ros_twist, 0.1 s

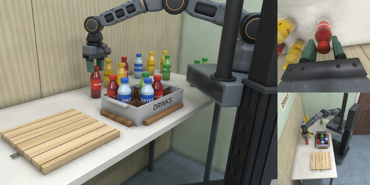R 264 593 134, 0 0 -100, -61 79 0, 42. Base. Camera -778 630 388, 92 -21 -33, -21 -98 4

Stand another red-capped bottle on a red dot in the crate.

twist: {linear: {x: 0.003, y: -0.003, z: 0.002}, angular: {x: 0.00, y: 0.00, z: 0.00}}
gripper: {position: 0.042}
cmd_vel: {linear: {x: 0.000, y: 0.000}, angular: {z: 0.00}}
